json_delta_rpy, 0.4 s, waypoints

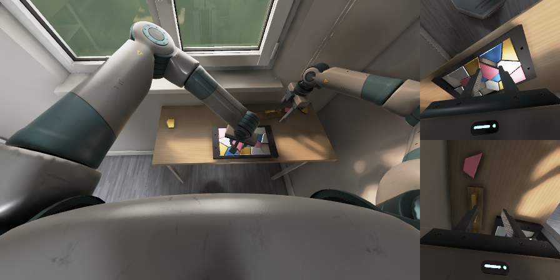R 604 -411 70, -1 12 -99, -100 -7 0, 69. L 432 -151 58, 19 -8 -98, 38 93 0, 50. Base. Camera 120 -5 700, 47 -1 -88, -2 -100 0

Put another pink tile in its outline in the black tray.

{"right": {"position": {"x": 50.5, "y": -69.2, "z": -0.6}, "rotation": {"roll": 3.4, "pitch": 0.0, "yaw": -49.3}}, "left": {"position": {"x": -5.6, "y": -2.4, "z": -7.4}, "rotation": {"roll": 0.1, "pitch": 0.1, "yaw": -2.0}, "grip": 0.32}, "base": {"forward": 0.0, "left": 0.1, "turn_left": 0.0}}
